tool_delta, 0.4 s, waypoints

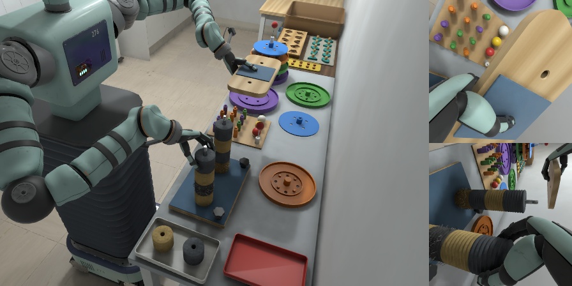R -5 587 587, 54 76 -36, 56 0 83, 54, tips 13 6 105, 18 72 106, 3 71 105. L 157 492 912, 88 0 -47, 0 -100 0, 15, tips 12 -26 104, 18 -53 105, 3 -53 105. Base. Camera 787, 3 67 74, 100 -4 0

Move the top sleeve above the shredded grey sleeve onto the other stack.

R496499496500500500482t501517499i500490500m500494499 L500501500500499500486t501487496i499511497m500505498 B500500500
